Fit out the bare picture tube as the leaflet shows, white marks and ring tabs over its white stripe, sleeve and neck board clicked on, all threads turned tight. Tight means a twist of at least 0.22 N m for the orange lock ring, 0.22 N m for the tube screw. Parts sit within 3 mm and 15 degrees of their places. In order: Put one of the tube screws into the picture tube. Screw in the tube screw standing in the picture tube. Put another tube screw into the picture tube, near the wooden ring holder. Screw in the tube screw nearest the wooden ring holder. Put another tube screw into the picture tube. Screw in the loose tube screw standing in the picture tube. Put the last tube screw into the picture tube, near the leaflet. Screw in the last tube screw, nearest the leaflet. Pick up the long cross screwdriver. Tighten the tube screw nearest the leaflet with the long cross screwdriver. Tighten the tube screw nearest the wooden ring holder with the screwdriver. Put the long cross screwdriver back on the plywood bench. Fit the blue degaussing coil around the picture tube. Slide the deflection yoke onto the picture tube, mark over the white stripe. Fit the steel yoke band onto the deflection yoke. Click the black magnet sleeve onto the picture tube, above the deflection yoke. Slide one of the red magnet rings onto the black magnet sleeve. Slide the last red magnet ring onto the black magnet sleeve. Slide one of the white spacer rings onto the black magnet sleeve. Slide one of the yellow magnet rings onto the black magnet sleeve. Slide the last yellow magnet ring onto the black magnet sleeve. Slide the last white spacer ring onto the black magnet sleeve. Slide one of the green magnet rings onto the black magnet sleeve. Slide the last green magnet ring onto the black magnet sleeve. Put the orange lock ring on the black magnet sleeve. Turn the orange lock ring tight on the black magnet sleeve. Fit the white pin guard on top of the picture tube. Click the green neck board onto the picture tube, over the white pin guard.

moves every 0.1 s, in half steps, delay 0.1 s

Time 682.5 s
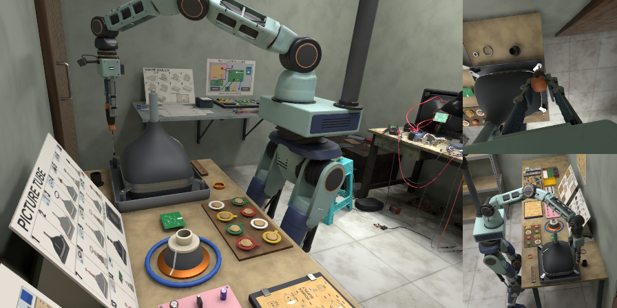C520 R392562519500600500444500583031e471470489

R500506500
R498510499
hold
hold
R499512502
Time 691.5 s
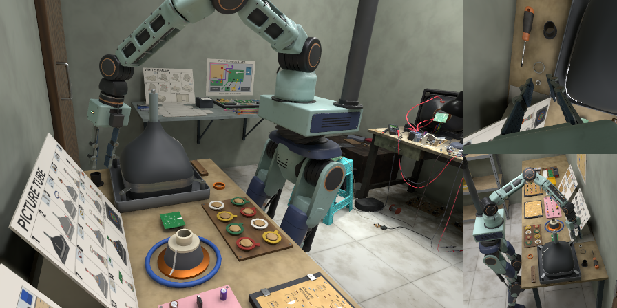C520 R409586453476597499560515579029e494468442

R586488432502470492500
R584492431502472492500
R583494430502472492500e551476479
R584496428502470492500e552480477
R583498430502470492500
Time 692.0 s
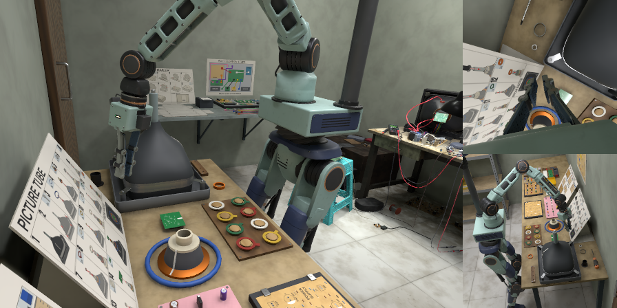C520 R433583433483598495536511593016e509457437

R583502425504470493500
R580506422504472493500
R578508421504472493500
R576510424503470495500e545506478
R575512423503470495500e544510475
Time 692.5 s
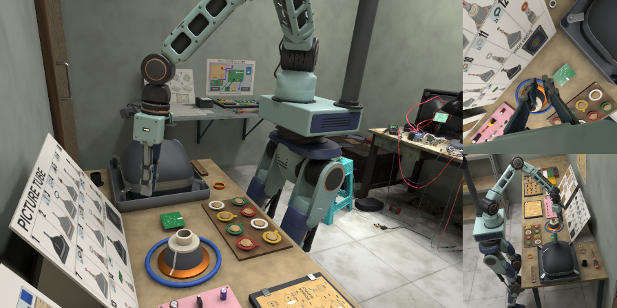C520 R455585412490599494509506599016e523454431

R574514421503472495500e542516474
R572520420503472495500
R569526421504472496500
R567534420504470496500
R562542422504470496500
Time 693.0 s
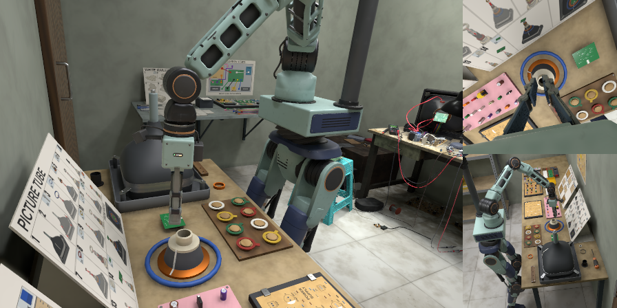C520 R476590390496600497482502598016e534460424

R553552430504472496500
R541560440502476496500
R525554463502482496500e501552480
R510540485501486498500
R503522495
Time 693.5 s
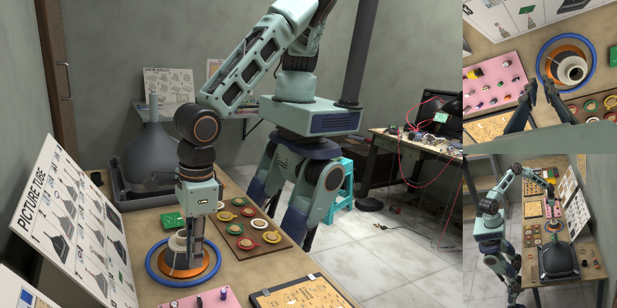C520 R487604375500600501460499592016e538475416

hold
hold
hold
R500516500
R500532500
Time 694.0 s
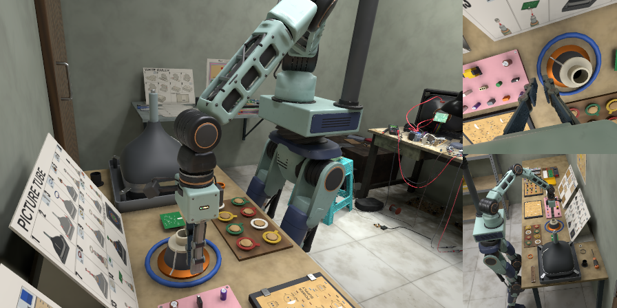C520 R487606375500600500458500591016e537477416

R500540500
R502538501
R502534501
R501526498
R500514500
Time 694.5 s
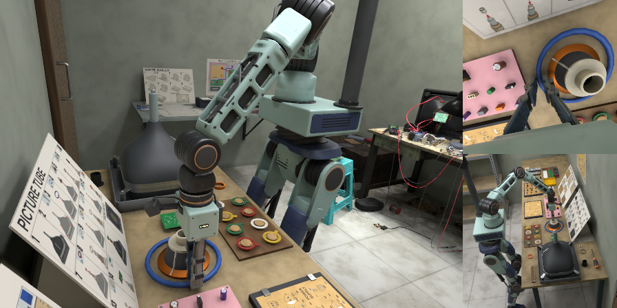C520 R488616375500600500458500591016e535484414

hold
hold
R500498500500500500484
hold
hold
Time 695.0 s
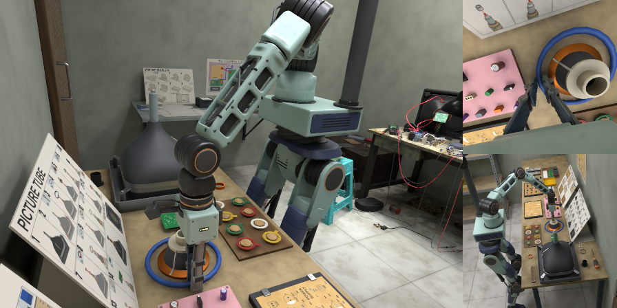C520 R488617375500600500458500591014e535485414

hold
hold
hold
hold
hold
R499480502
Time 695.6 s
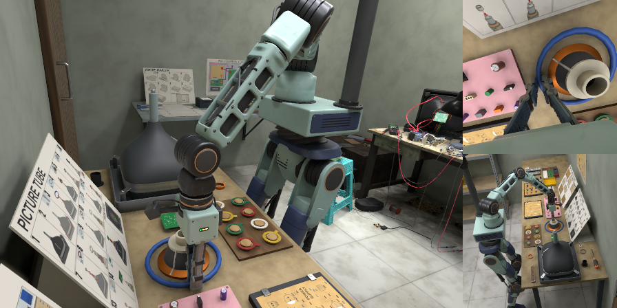C520 R488617375500600500458500591012e535485414

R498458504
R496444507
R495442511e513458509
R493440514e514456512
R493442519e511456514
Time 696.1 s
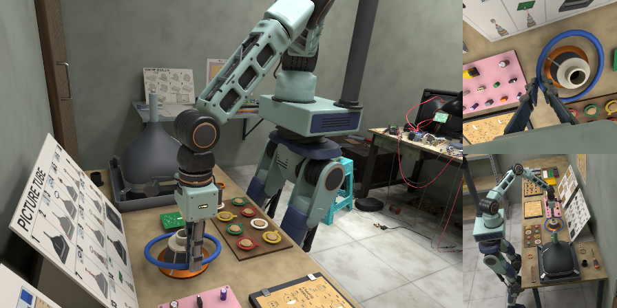C520 R487605377500600500458500591013e536476416

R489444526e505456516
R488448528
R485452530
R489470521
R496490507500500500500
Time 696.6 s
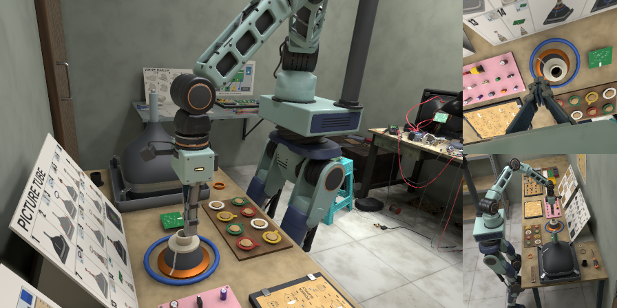C520 R483591384500600500458500591000e538463421

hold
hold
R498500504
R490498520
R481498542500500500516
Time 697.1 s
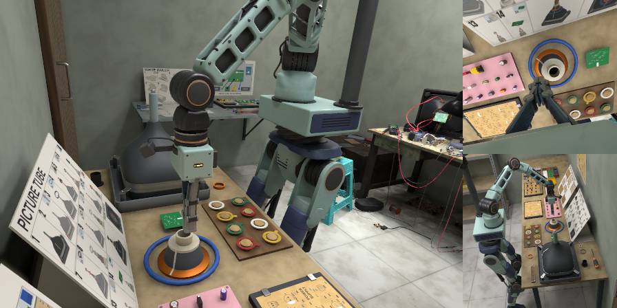C520 R483590385500600500458500591000e537462422

R470500563
R462506579
R459518585
R460530583e451500518
R467548569e451518509
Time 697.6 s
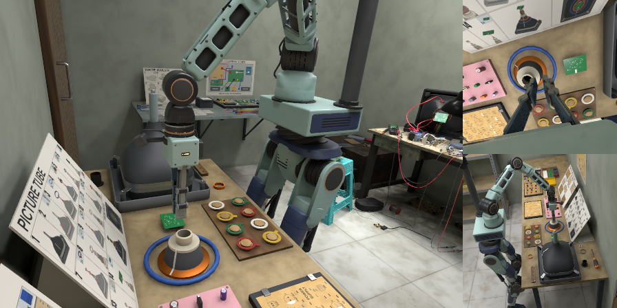C520 R473593405500600500458500591016e528457427

R476560553e452530502
R487554529
R496540512
R499520502
hold
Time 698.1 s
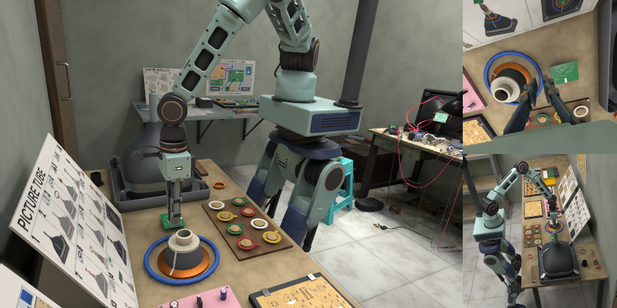C520 R469606415500600500458500591016e517463428

hold
hold
R499518502
R498534504
R499542502
R500538500
